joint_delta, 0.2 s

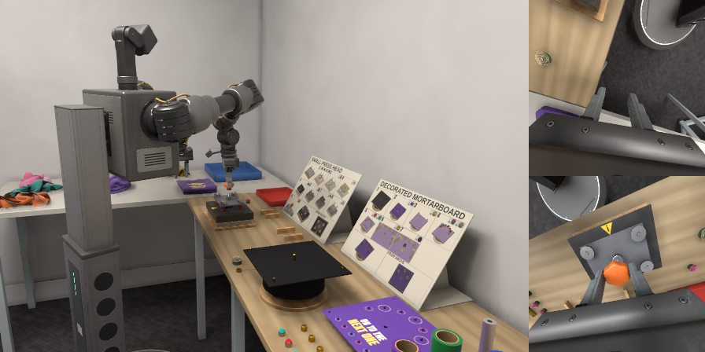R joints 102 -12 -118 82 -61 16 -146, 495 50 168, 0 0 -100, 49 87 -1, 42. L joints 106 49 -123 124 -67 -3 -122, 421 329 167, 0 0 -100, -97 25 0, 40. Torso joints 823. Base. Camera -513 -1321 611, 64 73 -23, 75 -66 1

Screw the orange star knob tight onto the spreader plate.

R490497494495507491496491 L500500500501500500501500 B500500500
